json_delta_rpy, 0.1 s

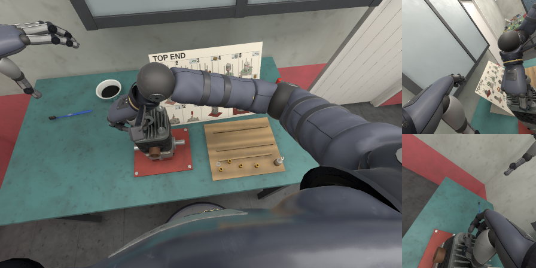R 405 99 255, 0 0 -100, 39 92 0, 5, tips 17 32 107, 18 60 108, 7 45 62, -10 43 56, -22 42 51. L 500 202 423, 21 -37 -91, -45 79 -42, 96, tips 15 23 117, 21 -116 117, 4 -117 119, -12 -118 115, -28 -114 94. Base. Head -16 63. Camera 111 -17 732, 43 -12 -89, -27 -96 0

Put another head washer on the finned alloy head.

{"right": {"position": {"x": -0.4, "y": 0.5, "z": -1.4}, "grip": 0.00}}
